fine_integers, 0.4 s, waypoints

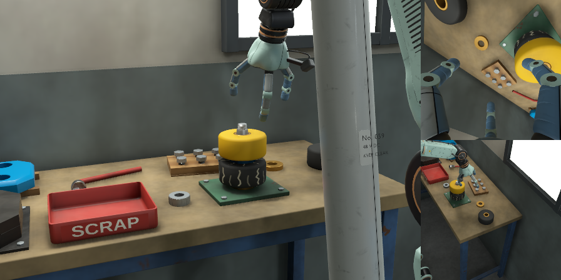R 536 13 187, 34 1 -94, -18 98 -6, 122, tips 0 -69 147, 60 34 147, -60 34 146. Base. Camera -443 477 377, 91 -32 -25, -33 -94 -2
53577,1295,18730,-2685,27832,-381,12180,0,-6889,14678,5979,3442,14662,-5958,3442,14648,0,0,0

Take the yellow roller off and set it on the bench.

48308,7397,18730,-2894,30892,151,12122,0,-6909,14673,5979,3396,14612,-5974,3385,14628,-1,-44,2
